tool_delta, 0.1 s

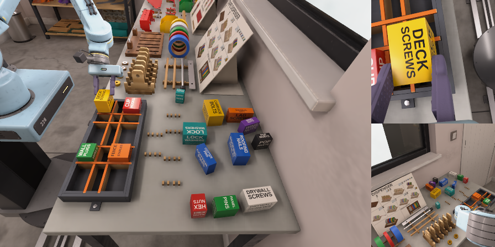R -273 415 528, 2 68 -73, -100 1 -3, 40. Base. Camera 510, 4 73 69, 100 -6 0

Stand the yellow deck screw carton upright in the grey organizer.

R498500499500500500486
